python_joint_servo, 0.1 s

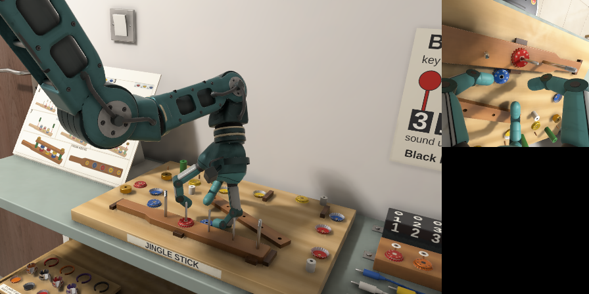R joints 14 24 75 -26 -110 -99, 443 -97 42, -15 32 -93, 30 91 27, 57, tips 0 -48 138, 27 16 137, -27 15 136. Torso joints 757. Base. Camera -132 -461 414, 82 47 -33, 51 -86 5
arm.servo_j([0.237, 0.410, 1.309, -0.449, -1.926, -1.720])
arm.gripper.move(0.057)
arm.move_thumb(0.000, -0.048, 0.138)
arm.move_index(0.027, 0.016, 0.137)
arm.move_middle(-0.027, 0.015, 0.136)
torso.move(0.757)
base.move(0.000, 0.000, 0.000)

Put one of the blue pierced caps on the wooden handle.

arm.servo_j([0.182, 0.418, 1.265, -0.387, -1.960, -1.585])
arm.gripper.move(0.041)
arm.move_thumb(0.000, -0.023, 0.135)
arm.move_index(0.027, 0.016, 0.136)
